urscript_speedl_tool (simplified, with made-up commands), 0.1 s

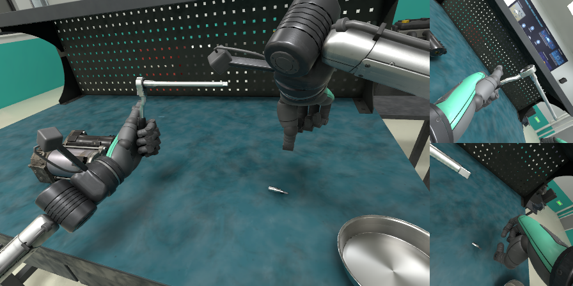R 117 225 355, 2 100 2, 42 -3 91, 6, tips 18 32 105, 18 62 106, 7 44 73, -10 40 65, -21 39 59. L -111 194 415, 92 -9 39, 40 4 -92, 0, tips 54 -100 78, 22 -40 58, 6 -39 51, -12 -38 47, -29 -43 54. Head 19 13. Camera 1157, -5 51 86, 99 10 0

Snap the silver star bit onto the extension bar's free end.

right: speedl(in_tool([0.052, -0.010, 0.177, 0.10, 0.02, 0.10]), a=5)
right: rq_move(229)
right: set_thumb([-0.004, -0.027, 0.012])
right: set_index([-0.007, 0.033, 0.009])
right: set_middle([0.000, -0.002, 0.020])
right: set_ring([0.000, 0.000, 0.000])
right: set_little([-0.004, -0.001, 0.011])
left: speedl(in_tool([0.010, -0.071, -0.087, -0.02, 0.03, 0.10]), a=5)
left: rq_move(255)
left: set_thumb([0.000, 0.000, 0.000])
left: set_index([0.000, 0.000, 0.000])
left: set_middle([0.000, 0.000, 0.000])
left: set_ring([0.000, 0.000, 0.000])
left: set_little([0.000, 0.000, 0.000])
set_head([0.00, 0.00])
